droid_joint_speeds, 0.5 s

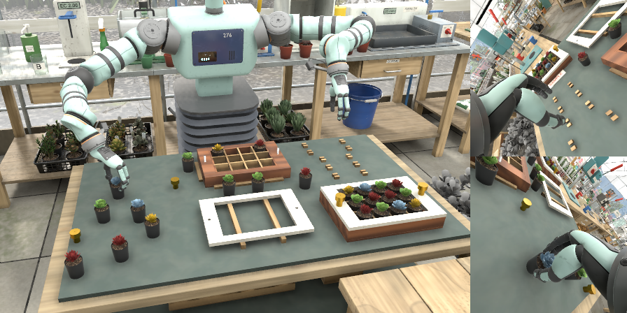R joints 46 64 -33 72 114 -70 -22, 577 -375 55, 0 0 -100, 71 71 0, 33, tips 13 13 105, 18 59 106, 3 59 106. L joints 60 85 -48 120 85 -78 78, 501 299 173, 0 0 -100, -100 0 0, 50, tips 13 -8 105, 18 -71 106, 3 -70 105. Torso joints 236. Base. Camera 1617 -262 699, -85 18 -49, 21 98 0

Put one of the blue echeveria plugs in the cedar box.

[0.04, 0.06, 0.00, 0.05, 0.04, -0.06, 0.08, 0.79, 0.002, 0.012, 0.000, 0.000, -0.010, -0.001, 0.000, -0.006, -0.001, 0.00, 0.00, 0.00, 0.00, 0.00, 0.00, 0.00, 0.38, 0.000, 0.000, 0.000, 0.000, 0.000, 0.000, 0.000, 0.000, 0.000, 0.000, 0.000, 0.000, 0.000]
